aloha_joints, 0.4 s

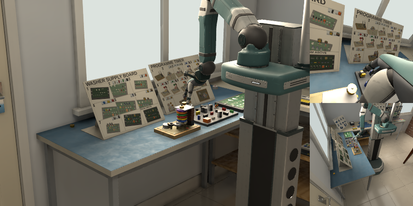R joints 102 54 127 -42 31, -9 -459 933, 27 -20 -94, -59 -81 0, 71, tips 15 -12 123, 15 105 124, 7 43 74. Torso joints 827. Base. Camera 1511 1176 1625, -60 -74 -31, -78 63 -1
[1.785, 0.940, 2.222, -0.737, 0.536, 0.74, 0.015, -0.012, 0.123, 0.015, 0.105, 0.124, 0.007, 0.043, 0.074, 0.827, 0.000, 0.000, 0.000]

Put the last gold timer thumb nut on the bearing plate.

[1.656, 0.830, 2.246, -0.608, 0.332, 0.44, 0.015, 0.008, 0.125, 0.015, 0.083, 0.126, 0.007, 0.043, 0.074, 0.827, 0.000, 0.000, 0.000]
